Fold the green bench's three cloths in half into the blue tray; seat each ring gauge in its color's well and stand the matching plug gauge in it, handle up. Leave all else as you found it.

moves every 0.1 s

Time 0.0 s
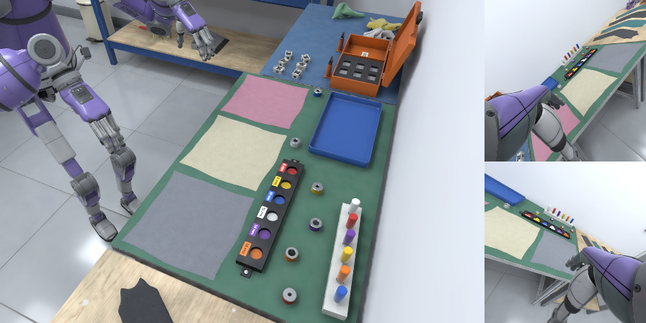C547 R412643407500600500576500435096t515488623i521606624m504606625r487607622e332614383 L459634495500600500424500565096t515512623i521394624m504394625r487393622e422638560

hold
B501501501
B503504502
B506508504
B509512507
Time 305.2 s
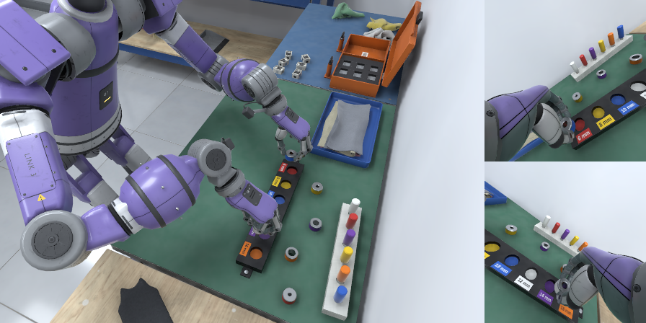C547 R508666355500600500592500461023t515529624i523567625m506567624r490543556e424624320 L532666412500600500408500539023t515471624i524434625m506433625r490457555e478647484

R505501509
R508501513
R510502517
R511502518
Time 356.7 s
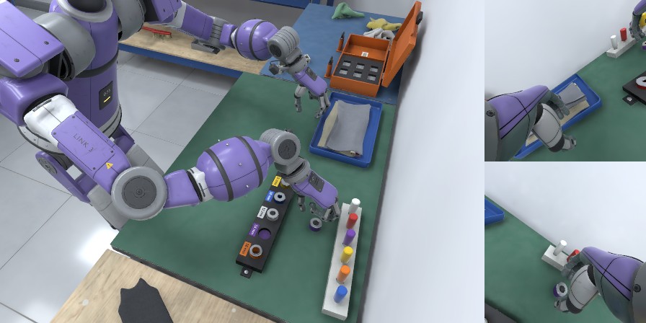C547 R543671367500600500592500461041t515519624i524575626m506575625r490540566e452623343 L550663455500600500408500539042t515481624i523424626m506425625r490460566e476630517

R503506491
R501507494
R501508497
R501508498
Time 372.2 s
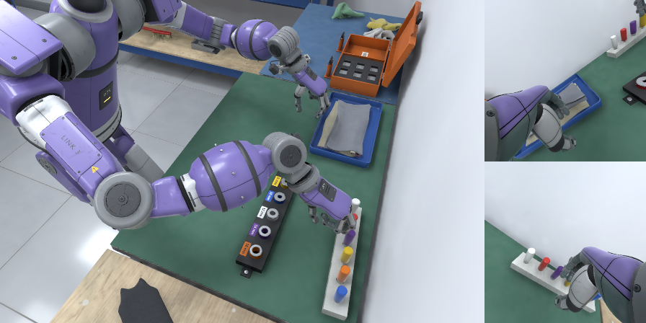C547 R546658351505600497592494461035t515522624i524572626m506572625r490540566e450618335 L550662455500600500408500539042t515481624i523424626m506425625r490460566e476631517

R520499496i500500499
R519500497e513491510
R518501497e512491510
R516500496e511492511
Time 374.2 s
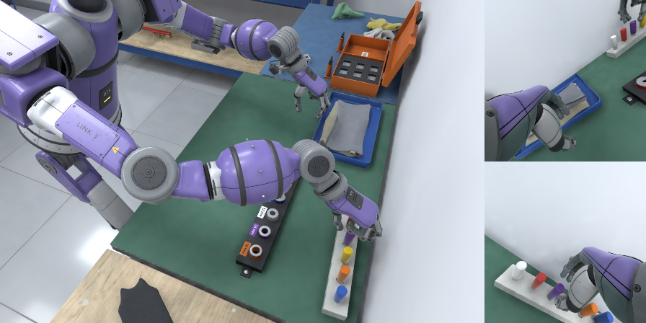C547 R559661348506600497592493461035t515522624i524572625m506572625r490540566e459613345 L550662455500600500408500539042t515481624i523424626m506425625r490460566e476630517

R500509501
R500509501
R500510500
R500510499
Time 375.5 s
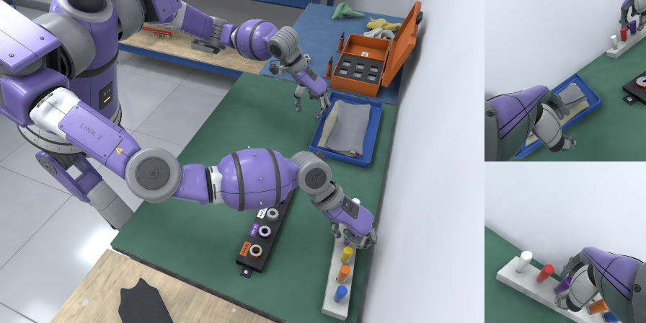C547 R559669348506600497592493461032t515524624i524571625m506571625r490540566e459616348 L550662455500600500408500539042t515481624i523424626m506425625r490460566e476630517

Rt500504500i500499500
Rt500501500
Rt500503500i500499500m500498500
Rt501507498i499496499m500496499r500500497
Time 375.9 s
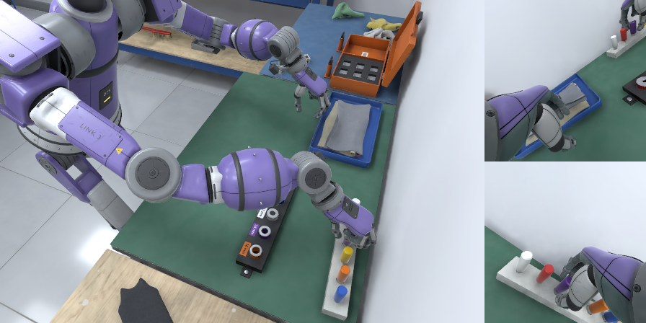C547 R559669348506600497592493461028t515526624i524569625m506569625r490540566e459616348 L550662455500600500408500539042t515481624i523424626m506425625r490460566e476630517

Rt500501500i500497500m500498500r500500501
Rt500502500i500499500m500499500r500500501
Rt499497501m500500501
Rt500501500m500499500
Rt500506499i500498500m500497499r500500498
Rt500502500i500497500m500497500r501500500
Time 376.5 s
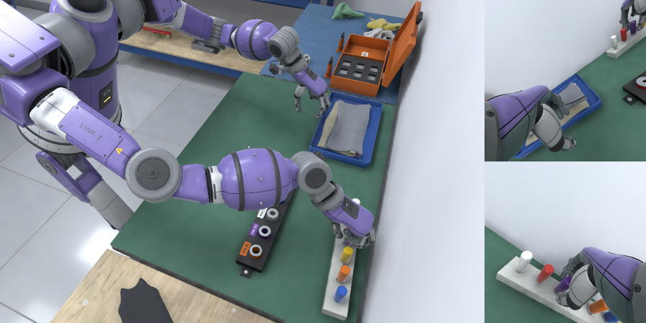C547 R559669348506600497592493461022t515529624i524567625m506566625r490540566e459616348 L550662455500600500408500539042t515481624i523424626m506425625r490460566e476630517

Rt500502500i500499500m500498500r501500500
Rt500498501m500500501r500500501
Rt500501500m500499500
Rt500506499i500497500m500497499r499500498
Rt500501500m500497500r499500500
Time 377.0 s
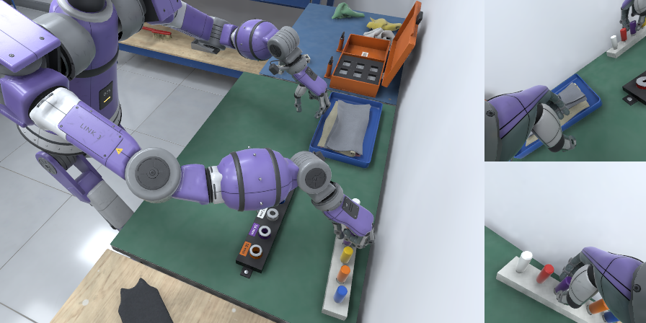C547 R559669348506600497592493461017t515532624i524565625m506563625r490540565e459616348 L550662455500600500408500539042t515481624i523424626m506425625r490460566e476630517

Rr500500501
Rt500501500i500501500r500500501
Rt501507498i500499499m500498498r500500498
Rt501509497i499498499m500497498r500500497
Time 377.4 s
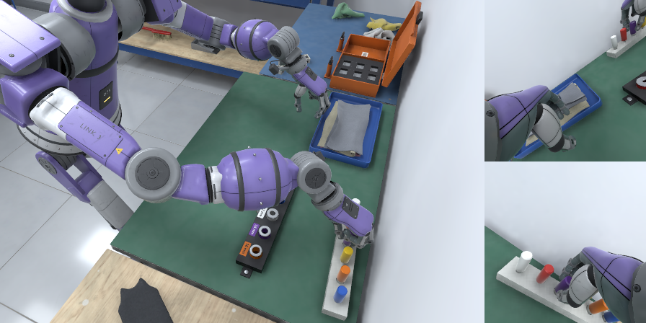C547 R559669348506600497592493461015t515533624i524564625m506562625r490540565e459616348 L550662455500600500408500539042t515481624i523424626m506425625r490460566e476630517

Rt500503499i500499500m500499499r500500497
Rt500503499m500498499r500500497
Rt500504499i500497499m500497499r500500497
Rt500505499r500500497
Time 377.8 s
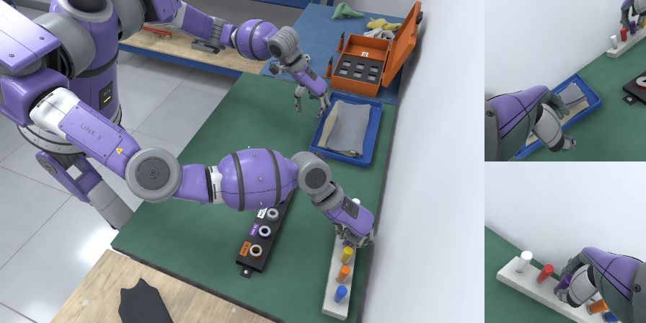C547 R559669348506600497592493461014t516534623i524564625m506562624r490540561e459616348 L550662455500600500408500539042t515481624i523424626m506425625r490460566e476630517

Rt500506498i499497499m500496499r500501497
Rt500507498r500501497
Ri499497500
Rt500507498r500501498
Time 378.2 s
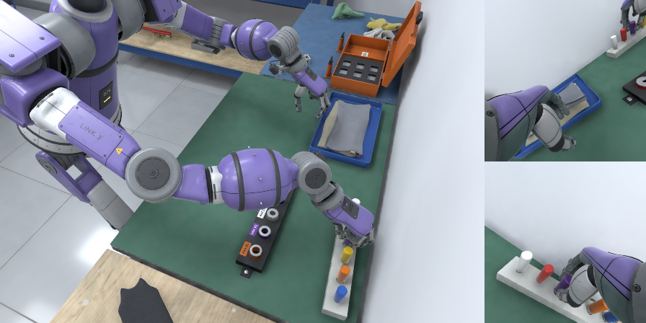C547 R559669348506600497592493461013t515534623i523563625m506561625r490541557e459616348 L550662455500600500408500539042t515481624i523424626m506425625r490460566e476630517

Rt500508498i500496499
Rm500495499r500501499
Rt500509498i500495499r500501499
Rm499495498
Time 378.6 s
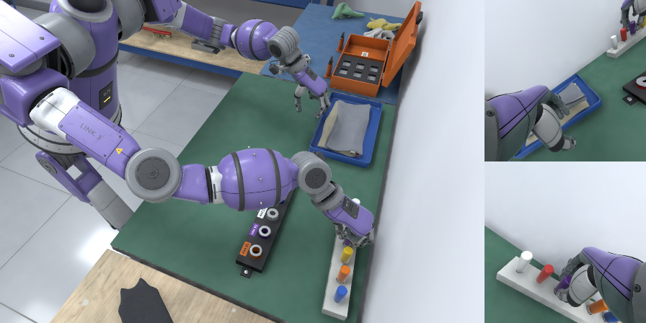C547 R559669348506600497592493461012t515534624i524563625m507561625r490543556e459616348 L550662455500600500408500539042t515481624i523424626m506425625r490460566e476630517

Rt501510497i499495499m499494498
Rt501511497
hold
Ri499494498
Rt501512496
Rm500494497
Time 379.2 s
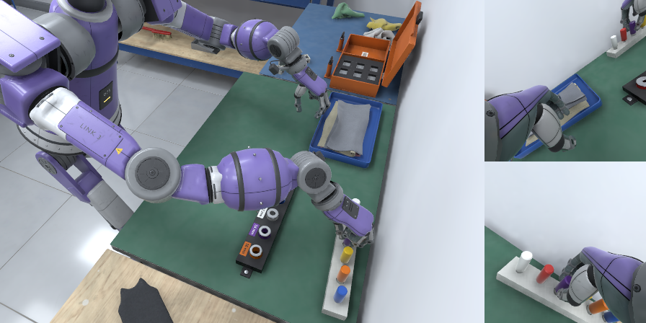C547 R559669348506600497592493461012t515535624i524562625m506561625r490543556e459616348 L550662455500600500408500539042t515481624i523424626m506425625r490460566e476630517

R500500500i499494498
R500499500
R500497500
R501495500
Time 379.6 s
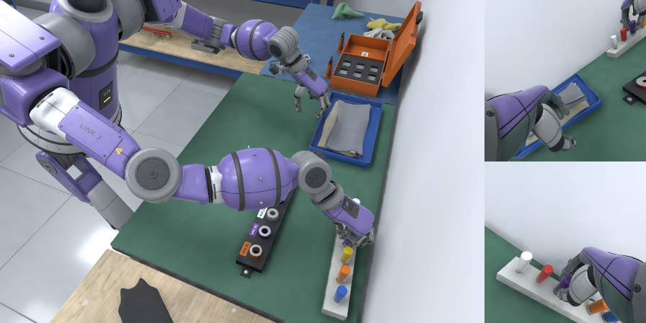C547 R559669348506600497592493461012t515535624i524562625m506560625r490543556e459616348 L550663455500600500408500539042t515481624i523424626m506425625r490460566e476630517

R501494500
R500494500
R500494500
R500494500
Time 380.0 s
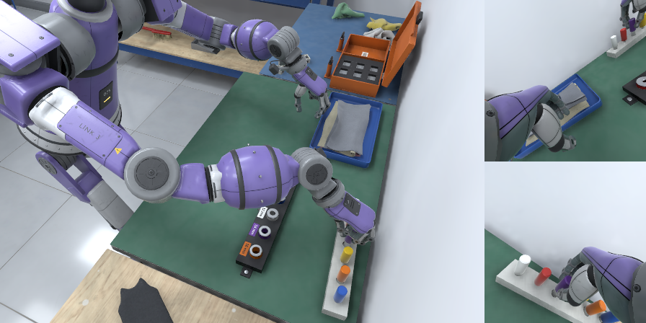C547 R559666348506600497592493461012t515535624i524562625m506560625r490543556e459615347 L550662455500600500408500539042t515481624i523424626m506425625r490460566e476630517

R500493500
R500493499
R500494500
R500494500
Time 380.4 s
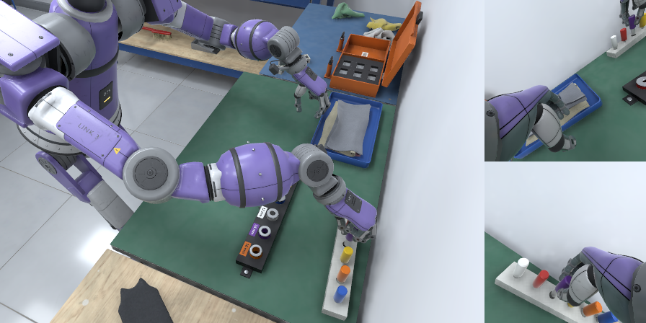C547 R559664349506600497592493461012t515535624i524562625m506560625r490543556e459614347 L550662455500600500408500539042t515481624i523424626m506425625r490460566e476630517

R500494500
R500494500
R500495500
R500495500
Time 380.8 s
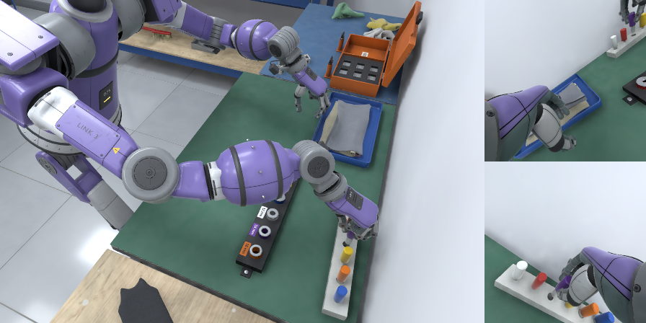C547 R559661348506600497592493461012t515535624i524562625m506560625r490543556e460613346 L550662455500600500408500539042t515481624i523424626m506425625r490460566e476630517

R500496500
hold
hold
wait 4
R498499501
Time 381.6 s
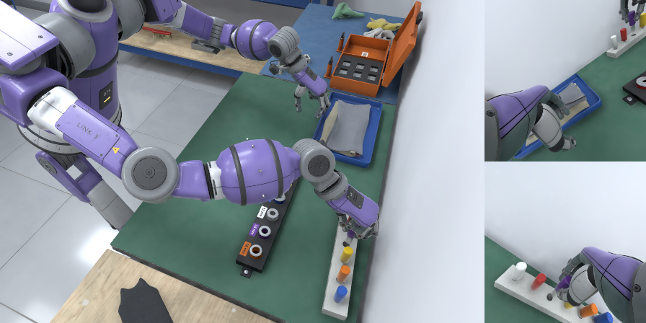C547 R559661348506600497592493461012t515535624i524562625m506560625r490543556e460613346 L550663455500600500408500539042t515481624i523424626m506425625r490460566e476630517

R496499501
R493499502t500512496i499493498m500495498
R491499503
R487499503
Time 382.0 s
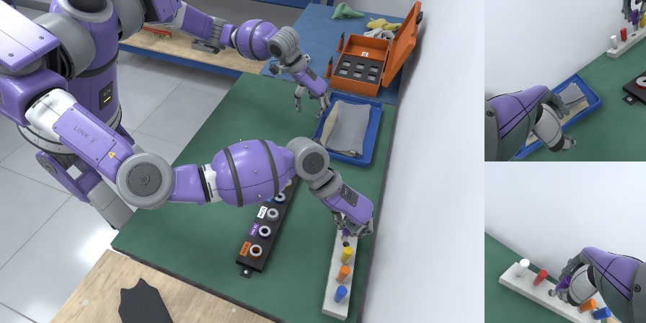C547 R557660349506600497592493461012t515535624i524562625m506561625r490543556e458614344 L550663455500600499408500539042t515481624i523424626m506425625r490460566e476630517

R484499504e488504485
R481499504
R479499504
R476499504 L500499496
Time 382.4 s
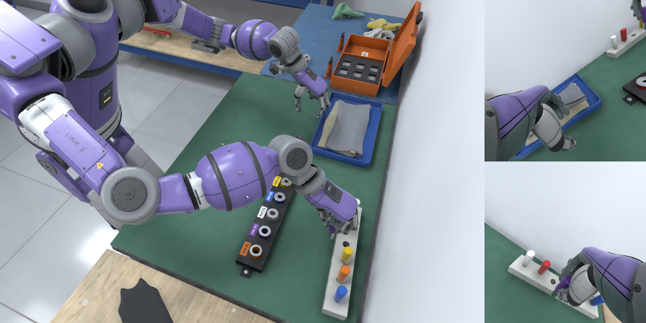C547 R548660351506600497592493461012t514535624i524562625m506561625r490543556e452617337 L550662455500600499408500539042t515481624i523424626m506425625r490460566e476631517

R475500503 L501499491i500501500
R476500503 L502498482
R476500503 L503496475m500501500
R475500503 L503495467
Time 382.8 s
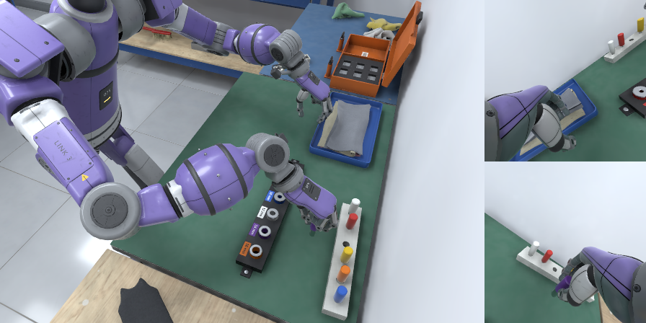C547 R537660352507600497592493461012t514535624i524562625m506561625r490543556e445620331 L551661447500600500408500539041t515481624i523425626m506425625r490460566e479633512

R475501503 L504494463t500499500i500501500
R476500503e484502488 L504494461
R476500503e484501489 L504494461
R476500504e484501490 L504494461
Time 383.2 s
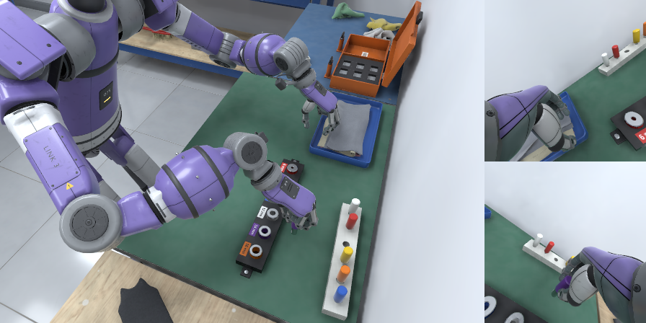C547 R527660354506600497592493461012t514535624i524562625m506561625r490543556e437622327 L553659430500600500408500539040t515480624i523426625m506426625r490460566e486635498

R476500504 L504495462t500499500i500501500m500501500
R476501503 L504497463500500499500i501500500
R479500503t502512496 L505498464i500501500
R483501503 L505499465499500498500
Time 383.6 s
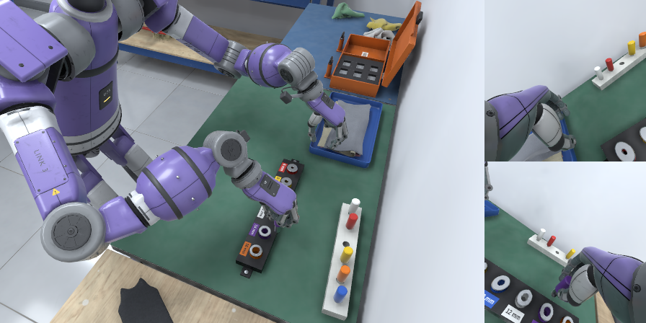C547 R519660355506600497592493461012t514535624i524562625m506561625r490543556e431623323 L554658417500600500408501538038t515480624i524427625m506426625r490460566e491636484

R487501502 L504500466i500501500
R490502502 L504500466499501498500
R491502502 L504500465
R492502502 L504500466499500498500m500501500
